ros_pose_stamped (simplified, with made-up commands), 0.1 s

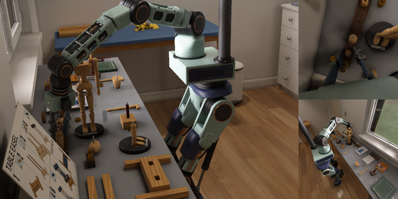R 631 279 64, 13 -23 -97, -87 -50 0, 38. Base. Camera 561 1679 723, -18 -91 -37, -98 21 -5
pose: {position: {x: 0.6311, y: 0.2789, z: 0.0640}, orientation: {x: 0.859, y: -0.495, z: 0.113, w: 0.066}}
gripper: {position: 0.0381}
base: {forward: 0.0000, left: 0.0000, turn_left: 0.000}

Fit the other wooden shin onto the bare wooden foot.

gripper: {position: 0.0151}
base: {forward: 0.0000, left: -0.0001, turn_left: 0.000}
